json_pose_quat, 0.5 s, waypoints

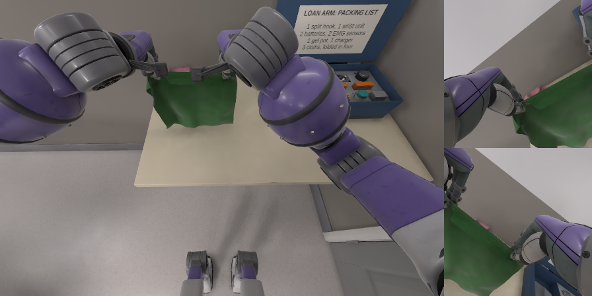R 530 -11 1017, 36 5 -93, 92 12 36, 0, tips 18 41 125, 22 55 127, 4 48 125, -13 47 122. L 530 166 1017, 36 3 -93, -93 -7 -36, 0, tips 17 -39 125, 21 -54 127, 4 -52 126, -12 -47 122. Base. Head 0 60. Camera 156 0 1286, 50 0 -87, 0 -100 0
{"right": {"position": [0.530, -0.011, 1.017], "rotation": [0.121, 0.647, 0.740, 0.137], "gripper": 0.000, "thumb": [0.018, 0.041, 0.125], "index": [0.022, 0.055, 0.127], "middle": [0.004, 0.048, 0.125], "ring": [-0.013, 0.047, 0.122]}, "left": {"position": [0.530, 0.166, 1.017], "rotation": [0.134, -0.720, 0.669, -0.125], "gripper": 0.000, "thumb": [0.017, -0.039, 0.125], "index": [0.021, -0.054, 0.127], "middle": [0.004, -0.052, 0.126], "ring": [-0.012, -0.047, 0.122]}, "base": [0.000, 0.000, 0.000], "head": [-0.001, 1.049]}

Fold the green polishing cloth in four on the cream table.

{"right": {"position": [0.510, 0.010, 1.023], "rotation": [0.125, 0.646, 0.740, 0.142], "thumb": [0.017, 0.060, 0.117], "index": [0.020, 0.040, 0.122], "middle": [0.004, 0.044, 0.123]}, "left": {"position": [0.510, 0.188, 1.023], "rotation": [0.141, -0.725, 0.662, -0.128], "thumb": [0.017, -0.061, 0.117], "index": [0.020, -0.039, 0.121], "middle": [0.005, -0.045, 0.123]}}
